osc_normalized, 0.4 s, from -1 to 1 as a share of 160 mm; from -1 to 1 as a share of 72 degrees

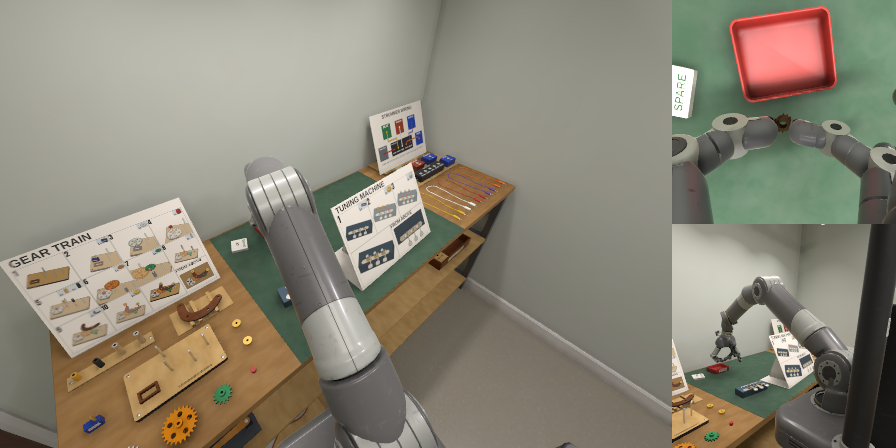R 828 -105 84, 30 -8 -95, -6 -100 7, 8, tips 0 -17 158, 30 100 174, 0 14 160, -30 101 174. Base. Camera 12 112 766, 65 -40 -65, -53 -85 0

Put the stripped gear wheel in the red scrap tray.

[0.342, -0.092, -0.024, -0.020, -0.047, -0.217, 1.00, 0.000, 0.000, 0.000, 0.000, 0.000, 0.000, 0.000, 0.000, 0.000, 0.000, 0.000, 0.000, 0.000, 0.000, 0.000]
